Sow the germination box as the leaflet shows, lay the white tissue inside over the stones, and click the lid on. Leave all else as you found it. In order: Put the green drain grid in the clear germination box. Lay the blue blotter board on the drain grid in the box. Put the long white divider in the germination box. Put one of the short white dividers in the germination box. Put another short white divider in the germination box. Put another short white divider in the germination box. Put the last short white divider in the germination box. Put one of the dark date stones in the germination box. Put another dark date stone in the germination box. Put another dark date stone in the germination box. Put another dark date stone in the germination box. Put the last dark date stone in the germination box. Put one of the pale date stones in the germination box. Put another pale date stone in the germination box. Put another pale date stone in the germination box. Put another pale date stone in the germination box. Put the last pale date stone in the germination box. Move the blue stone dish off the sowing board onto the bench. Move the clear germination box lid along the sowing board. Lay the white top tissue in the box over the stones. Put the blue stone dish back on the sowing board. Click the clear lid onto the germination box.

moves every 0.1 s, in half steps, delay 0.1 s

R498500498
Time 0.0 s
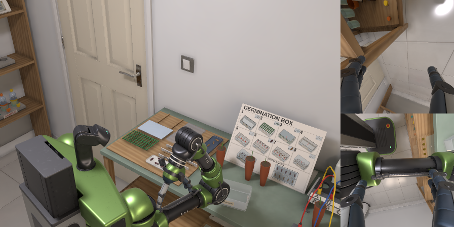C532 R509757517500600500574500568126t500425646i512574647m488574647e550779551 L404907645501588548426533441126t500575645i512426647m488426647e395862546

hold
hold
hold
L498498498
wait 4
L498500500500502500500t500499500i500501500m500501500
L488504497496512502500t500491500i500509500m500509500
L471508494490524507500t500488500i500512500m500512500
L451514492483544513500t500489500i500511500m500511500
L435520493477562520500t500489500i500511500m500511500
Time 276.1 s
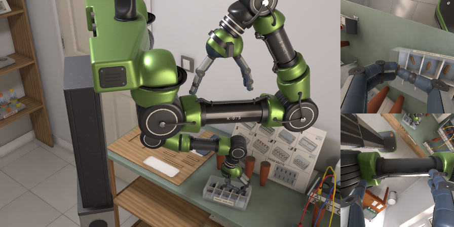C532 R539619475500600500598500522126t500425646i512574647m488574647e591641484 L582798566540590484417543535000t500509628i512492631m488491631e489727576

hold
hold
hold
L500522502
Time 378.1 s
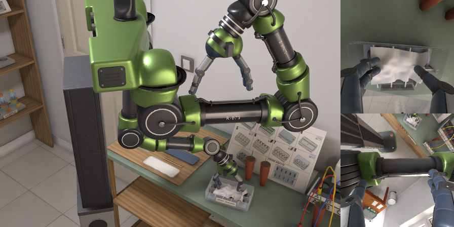C532 R539619475500600500598500522126t500425646i512574647m488574647e591641484 L570805581513599504592490461071t500545646i512456647m488457647e464728576

L490500503
L492500503
Lm500498500
Lm500497500
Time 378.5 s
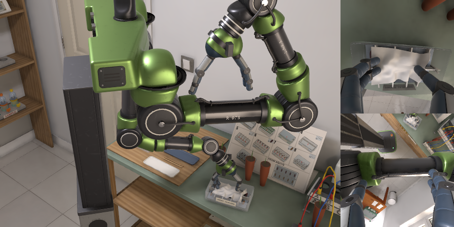C532 R539619475500600500598500522126t500425646i512574647m488574647e591641484 L569805582513599504592490461070t500545646i512456647m488458647e463728576

Lm500496500
Lm500496500
Lm500496500
Lm500495500
L494500502
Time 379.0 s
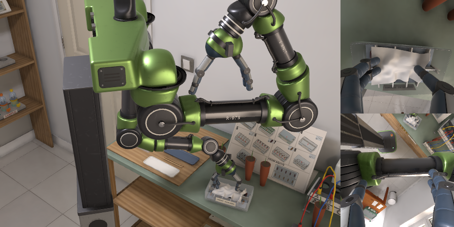C532 R539619475500600500598500522126t500425646i512574647m488574647e591641484 L569805582513599504592490461071t500545646i512456647m488458646e463728576

L492500503
L490500503
L490500503m500495500
hold
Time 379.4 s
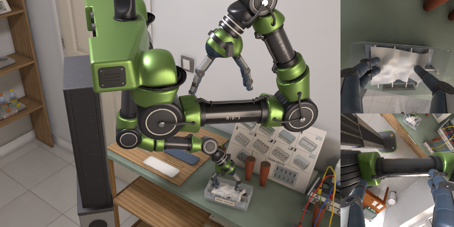C532 R539619475500600500598500522126t500425646i512574647m488574647e591641484 L568805582513599504592490461071t500545646i512456647m488457646e462728576

hold
hold
hold
L498484500
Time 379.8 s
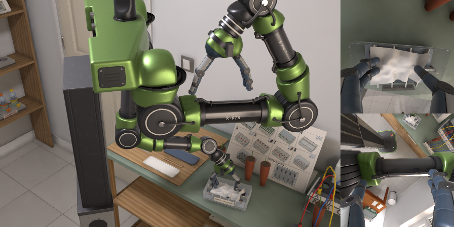C532 R539619475500600500598500522126t500425646i512574647m488574647e591641484 L567805582513599504592490461072t500545646i512456647m488456646e461728576

L498468498
L500452494500500500500m500499501
L501444484498500504500m500503500
L505450463497500510500
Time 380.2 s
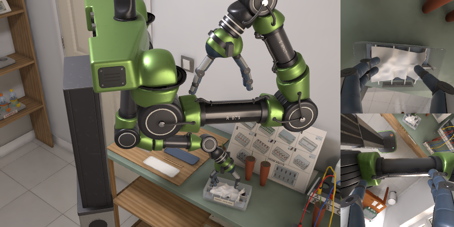C532 R539619475500600500598500522126t500425646i512574647m488574647e591641484 L567801582513599504592490461073t500545646i512456647m488452647e460727576

L510460447495500516500
L511472441493500519500
L510478447493498519500
L505486463
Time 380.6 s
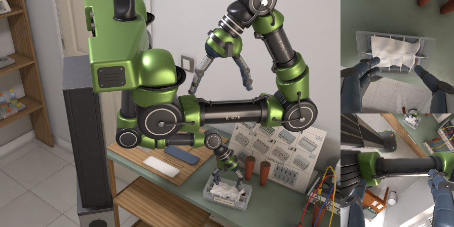C532 R539619475500600500598500522126t500425646i512574647m488574647e591641484 L569794575506600502592496461072t500545646i512456647m488455646e464728577

hold
hold
hold
hold
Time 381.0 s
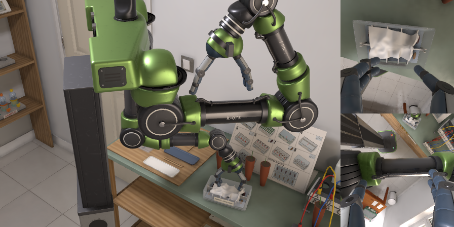C532 R539619475500600500598500522126t500425646i512574647m488574647e591641484 L569792570500600500593500462072t500545646i512456647m488455646e467728577

hold
L492512505497512508500
L485526507493524517500
L477542508490534523500
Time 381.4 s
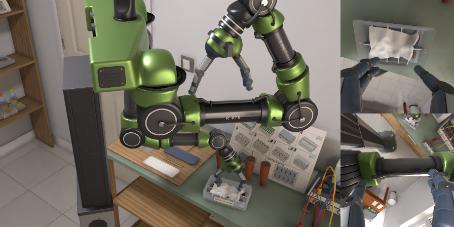C532 R539619475500600500598500522126t500425646i512574647m488574647e591641484 L569792571499600500592501461072t500545646i512456647m488455646e467728577

L475550508490534523500
L480548504491526517500
L488540501
L494532498
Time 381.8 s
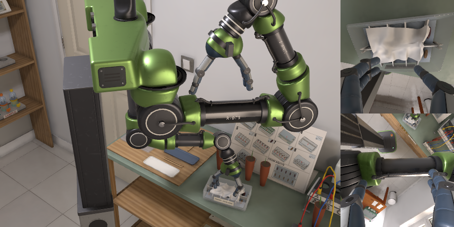C532 R539619475500600500598500522126t500425646i512574647m488574647e591641484 L565801572486599495582509444072t500545646i512456647m488455646e474728577

L496528498
L500522498
L504514496
L508506495
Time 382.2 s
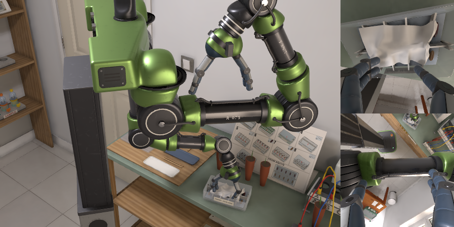C532 R539619475500600500598500522126t500425646i512574647m488574647e591641484 L565805571485599495582510443072t500545646i512456647m488455646e475728577

L508502495
L510500497
L508498497
L506498498
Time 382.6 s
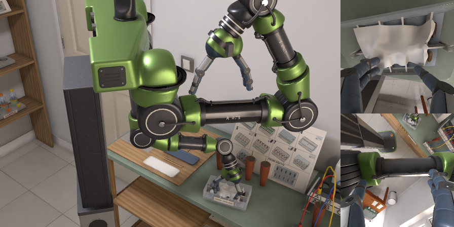C532 R539619475500600500598500522126t500425646i512574647m488574647e591641484 L566806571485599495582510443072t500545646i512456647m488455646e476728578

hold
hold
hold
L496482500
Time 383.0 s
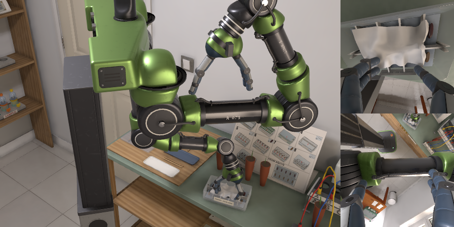C532 R539619475500600500598500522126t500425646i512574647m488574647e591641484 L567806571485599495582510443072t500545646i512456647m488455646e477728578

L496466504
L495446510503488492500
L493436517509478485500
L492440521510468477500
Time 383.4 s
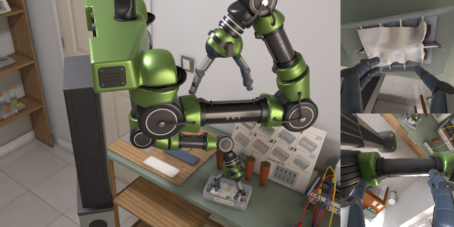C532 R539619475500600500598500522126t500425646i512574647m488574647e591641484 L567802571486599495582509444072t500545646i512456647m488455646e476728578

L492452521510466477500
L493470517507474481500
hold
hold
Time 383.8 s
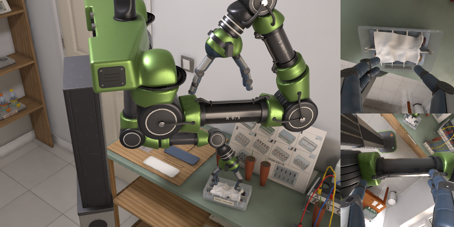C532 R539619475500600500598500522126t500425646i512574647m488574647e591641484 L567793574498600499592501460072t500545646i512456647m488455646e465728577

hold
hold
hold
L495508514504500494500
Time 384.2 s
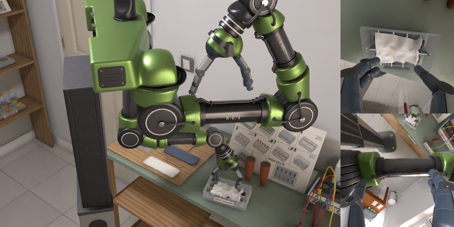C532 R539619475500600500598500522126t500425646i512574647m488574647e591641484 L567793575500600500592500462072t500545646i512456647m488455646e464728577

L492520531505500486500
L491536543506500479500
L493544545506500479500
L496546532505500484500
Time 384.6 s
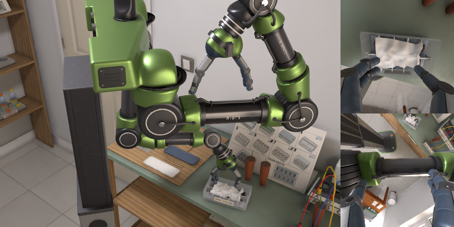C532 R539619475500600500598500522126t500425646i512574647m488574647e591641484 L566796579506600502592495462072t500545646i512456647m488455646e461728576

L497544518
L498534506
L498524502
hold
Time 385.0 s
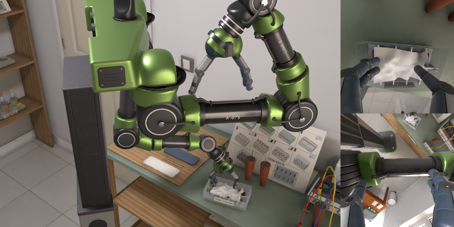C532 R539619475500600500598500522126t500425646i512574647m488574647e591641484 L566803583513599504592490461072t500545646i512456647m488455646e460727575

hold
hold
L498502500
hold
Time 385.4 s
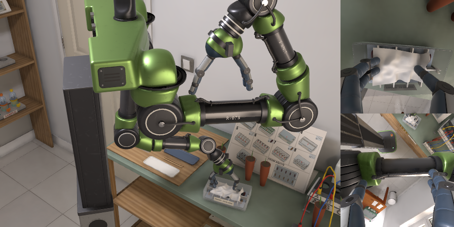C532 R539619475500600500598500522126t500425646i512574647m488574647e591641484 L566804583513599504592490461072t500545646i512456647m488456646e460727575

hold
L496500500
L492500503
L488500503m500500501
L488500503m500500501
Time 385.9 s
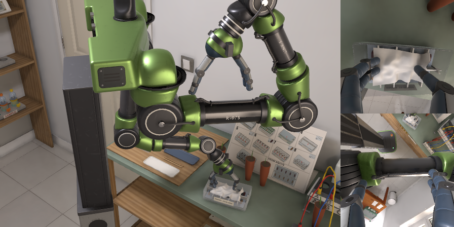C532 R539619475500600500598500522126t500425646i512574647m488574647e591641484 L566805583513599504592490461071t500545646i512456647m488456646e460727575

L490500503
hold
Lm500497501
hold
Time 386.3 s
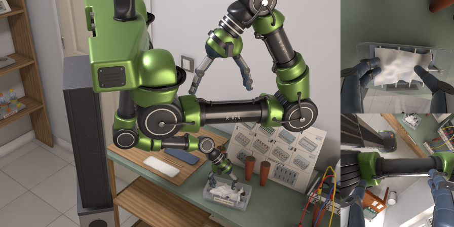C532 R539619475500600500598500522126t500425646i512574647m488574647e591641484 L565804584513599504592490461070t500545646i512456647m488459647e459727575

Lm500496500
hold
Lm500495500
hold
L496500500m500496500
Lm500496500
L494500500
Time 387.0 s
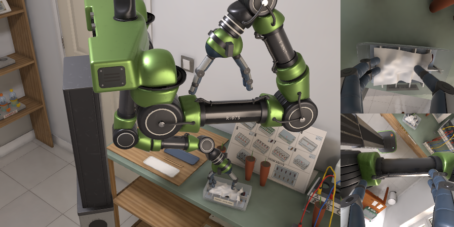C532 R539619475500600500598500522126t500425646i512574647m488574647e591641484 L565804584513599504592490462071t500545646i512456647m488457647e459727575

Lm500496500
hold
hold
hold
